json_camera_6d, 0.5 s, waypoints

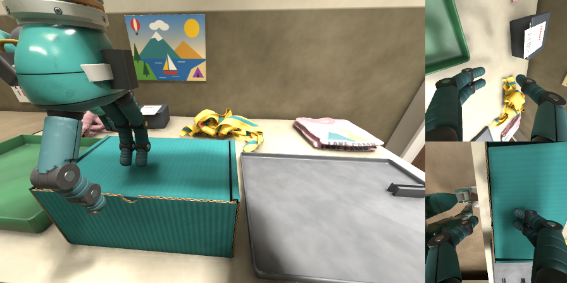R -116 39 198, -1 88 47, 7 -47 88, 60, tips 0 -40 145, 12 37 147, -12 37 146. L -245 -66 488, 19 38 91, 22 -92 34, 53, tips 0 44 145, 12 -27 146, -12 -26 146. Base. Head 6 29. Camera 278, 0 -88 -48
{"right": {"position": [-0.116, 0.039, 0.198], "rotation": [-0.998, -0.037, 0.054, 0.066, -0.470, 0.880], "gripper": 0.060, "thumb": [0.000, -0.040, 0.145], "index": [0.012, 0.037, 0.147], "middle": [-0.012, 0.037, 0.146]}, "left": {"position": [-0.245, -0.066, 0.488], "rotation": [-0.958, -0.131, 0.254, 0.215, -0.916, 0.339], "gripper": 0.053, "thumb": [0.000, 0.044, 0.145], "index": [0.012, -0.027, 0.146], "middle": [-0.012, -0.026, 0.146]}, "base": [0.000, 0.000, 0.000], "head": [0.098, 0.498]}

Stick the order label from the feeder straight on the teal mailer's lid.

{"right": {"position": [-0.058, -0.037, 0.208], "rotation": [-0.898, 0.220, -0.382, -0.440, -0.423, 0.792], "gripper": 0.063, "thumb": [0.000, -0.040, 0.145], "index": [0.012, 0.040, 0.147], "middle": [-0.012, 0.039, 0.146]}, "left": {"position": [-0.251, -0.094, 0.555], "rotation": [-1.000, 0.015, -0.024, -0.018, -0.993, 0.117], "gripper": 0.030, "thumb": [0.000, 0.025, 0.145], "index": [0.012, -0.021, 0.146], "middle": [-0.012, -0.021, 0.146]}, "base": [0.000, 0.000, 0.000], "head": [0.097, 0.497]}
